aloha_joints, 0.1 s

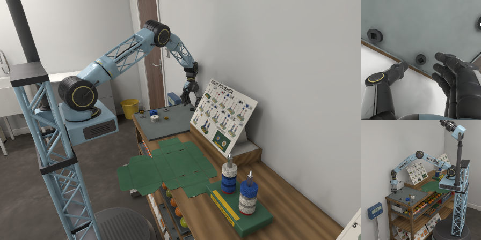R joints -7 62 18 71 -20 50 -79, 855 232 68, 0 0 -100, -30 96 0, 63, tips 0 -44 176, 30 42 178, 0 42 178, -30 42 178. Torso joints 630. Base. Camera -86 -1053 740, 48 75 -45, 83 -56 -5
[-0.114, 1.079, 0.307, 1.242, -0.355, 0.876, -1.375, 0.41, 0.000, -0.044, 0.176, 0.030, 0.042, 0.178, 0.000, 0.042, 0.178, -0.030, 0.042, 0.178, 0.630, 0.000, 0.000, 0.000]

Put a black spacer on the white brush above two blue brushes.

[-0.119, 1.098, 0.298, 1.233, -0.352, 0.864, -1.353, 0.33, 0.000, -0.039, 0.176, 0.030, 0.037, 0.178, 0.000, 0.035, 0.178, -0.030, 0.036, 0.178, 0.630, 0.000, 0.000, 0.000]
